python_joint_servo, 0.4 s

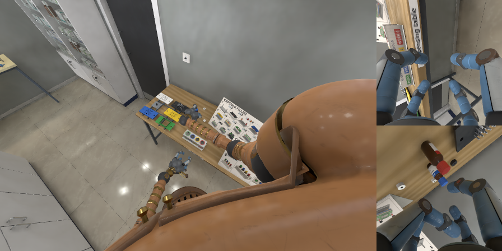R joints 57 26 -87 79 -28 -71 87, 748 -398 925, 54 -59 -60, 41 -45 80, 0, tips 0 34 122, 35 0 179, 0 45 179, -35 0 179. L joints -36 -13 -2 78 56 -22 -22, 429 -150 782, 40 -71 -57, -82 1 -58, 69, tips 0 44 179, 45 0 178, 0 -45 179, -44 0 179. Torso joints 621. Base. Head -25 57. Camera 99 -31 1852, 49 -23 -84, -42 -91 0
right.servo_j([1.000, 0.454, -1.522, 1.375, -0.481, -1.241, 1.519])
right.gripper.move(0.000)
right.move_thumb(0.000, 0.034, 0.122)
right.move_index(0.035, 0.000, 0.179)
right.move_middle(0.000, 0.045, 0.179)
right.move_ring(-0.035, 0.000, 0.179)
left.servo_j([-0.635, -0.223, -0.031, 1.367, 0.973, -0.381, -0.391])
left.gripper.move(0.069)
left.move_thumb(0.000, 0.044, 0.179)
left.move_index(0.045, 0.000, 0.178)
left.move_middle(0.000, -0.045, 0.179)
left.move_ring(-0.044, 0.000, 0.179)
torso.move(0.621)
base.move(0.000, 0.000, 0.000)
head.move(-0.432, 0.994)

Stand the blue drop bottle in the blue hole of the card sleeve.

right.servo_j([1.007, 0.462, -1.537, 1.357, -0.510, -1.192, 1.527])
left.servo_j([-0.636, -0.223, -0.031, 1.366, 0.974, -0.380, -0.392])
left.gripper.move(0.070)
left.move_thumb(0.000, 0.045, 0.179)
left.move_ring(-0.045, 0.000, 0.179)
